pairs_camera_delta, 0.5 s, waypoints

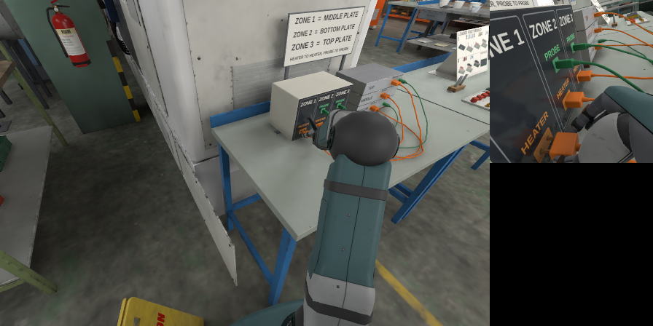R 270 -124 932, -41 -1 91, 88 -26 39, 15, tips 13 27 124, 15 69 125, 7 45 62. Base. Head -15 42. Camera 575, 0 -74 -67

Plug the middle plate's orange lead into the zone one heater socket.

position x=-5 y=-3 z=+3 rotation rx=+0.0 ry=-0.4 rz=-0.3 grip=-15 thumb thumb_x=+7 thumb_y=+38 thumb_z=-16 index index_x=+7 index_y=-37 index_z=-17 middle middle_x=+0 middle_y=+0 middle_z=+1 | base forward=+0 left=+0 turn_left=+0.0 | head pan=+0.1 tilt=-0.2
